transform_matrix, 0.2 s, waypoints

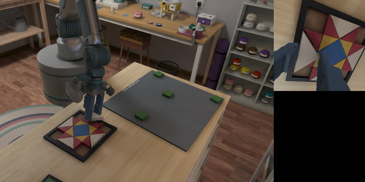R 423 -376 57, -2 -25 -97, -8 -97 25, 40. Base. Camera 874 -935 676, -34 75 -57, 89 45 6
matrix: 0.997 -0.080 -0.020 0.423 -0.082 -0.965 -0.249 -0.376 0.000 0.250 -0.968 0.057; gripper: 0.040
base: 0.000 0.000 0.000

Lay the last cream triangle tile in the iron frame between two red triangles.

matrix: 0.998 -0.067 -0.016 0.422 -0.069 -0.967 -0.245 -0.374 0.001 0.245 -0.969 0.039; gripper: 0.037
